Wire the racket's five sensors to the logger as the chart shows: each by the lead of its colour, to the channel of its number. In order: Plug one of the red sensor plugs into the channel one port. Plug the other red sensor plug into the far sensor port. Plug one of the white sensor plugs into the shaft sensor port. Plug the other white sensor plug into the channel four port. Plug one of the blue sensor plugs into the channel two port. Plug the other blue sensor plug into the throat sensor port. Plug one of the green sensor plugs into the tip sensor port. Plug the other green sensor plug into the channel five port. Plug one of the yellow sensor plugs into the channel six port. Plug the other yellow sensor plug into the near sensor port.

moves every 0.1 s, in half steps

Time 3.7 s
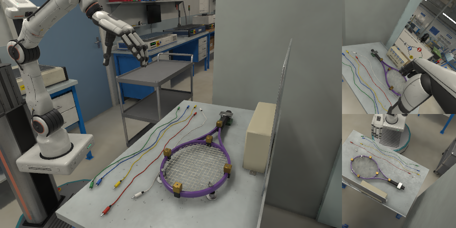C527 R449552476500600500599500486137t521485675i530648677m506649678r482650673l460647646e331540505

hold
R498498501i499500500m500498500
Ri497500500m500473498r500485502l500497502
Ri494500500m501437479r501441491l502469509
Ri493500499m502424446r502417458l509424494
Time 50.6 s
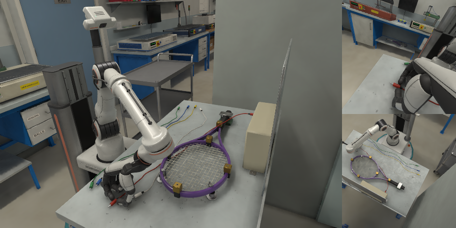C527 R441658395483595474417500556004t524549655i525585657m509562605r486557594l470556584e427564478

Rt500503500i501494500
R500502503t500502500i500495500
Rt500502500i500495500
Rt500503500i500498500
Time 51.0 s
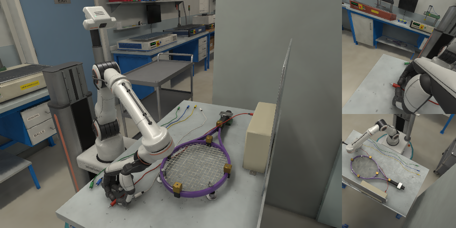C527 R442658395483595474417500556000t525551655i526580657m509562605r486557594l470556584e427564478

Rt500502499i501496498m500500499r500500499l500500499
Rt501506496i502492495m500500496r500500496l500500496
Rt501510495i502489494m500500495l501500496
R498502501t500508496i501492495m500500495r500500496l501501496
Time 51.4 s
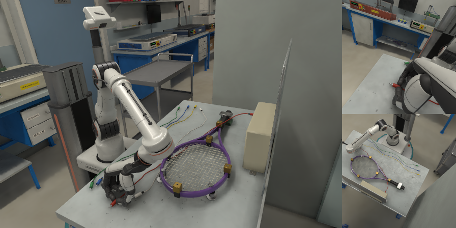C527 R442658395483595474417500556000t525552653i527578656m509562601r486557590l470556581e427564478

Rt500505498i500495498m500500496r500500496l501501496
Rt501506498i501494498m500500496r500500496
Rt501507497i502493497m500500496r500501496l500501497
Rt501509497i502491496m500500496r500501496l500501497
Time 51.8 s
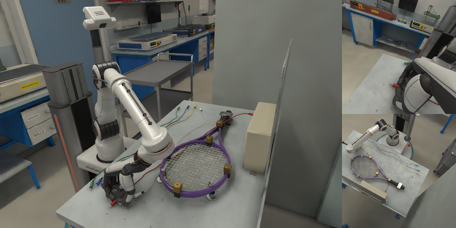C527 R442658395483595474417500556000t525552653i527578656m509562595r486557585l470557576e427564478

R498500501t501510496i502490495m500500496r500501496l500501497
R498492501i501490495m500500496r499501496l500501497
R500480503502500499500t501511496i501489495m500501497r499501497
R501462512502502496500t501508497i501493497m500501497r499502498l500501498
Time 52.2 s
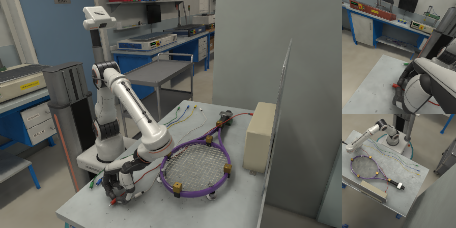C527 R442655396483595475417500556000t525552654i526577656m509563590r486558581l469559573e427564478

R503450525505504494500t501505498i501496498m500502498l500501499
R508448553508508487500i501495498r500502499
R512456577513510481500t501507497i501494497r500502499
R515460592515510480500t501508497i501492496
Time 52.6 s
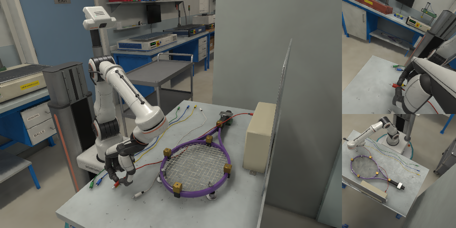C527 R444646407491598481420504560000t525552654i527578657m509564589r486560580l469560572e421560486

R517466598517512479500t501509496i501491495
R520470601517512479500t501510495i501490494
R521472600518512477500t502511495i502489494
R524472598519510479500
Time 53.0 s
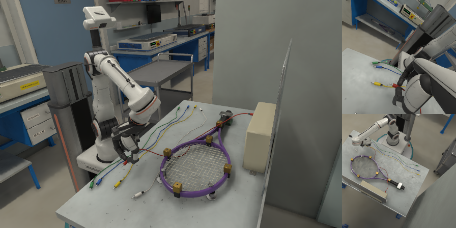C527 R450638431508599493427511568000t525552654i526577657m509564589r486561579l469560572e413556498

R529472597519510479500t502512494i502489494
R533474596520510476500
R538472593520510476500
R546470587520510476500
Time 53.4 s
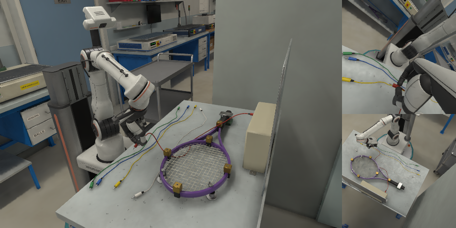C527 R458632452525597504435513575000t525552654i526577656m509564589r486561579l469560572e406554509

R556470580518510477500
R570470566518510477500
R582468550520510476500
R590470527520508476500
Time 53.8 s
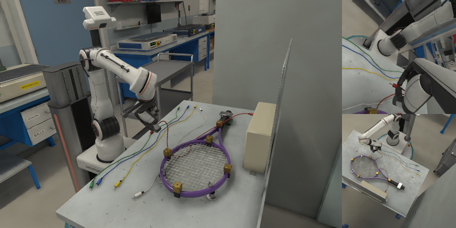C527 R475625466541590514443513581000t525552654i526577656m509564589r486561579l469560572e403554511

R596472504519508475500
R597476481519508475500
R595478465518510473500
R592482450518510473500
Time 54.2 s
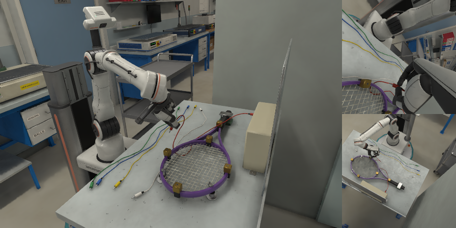C527 R495620463554581521449511585000t525552654i526577656m509564589r486561579l469560572e412555501

R588484441517510471500
R583488434517510471500
R579490432515510472500
R579492428515510472500
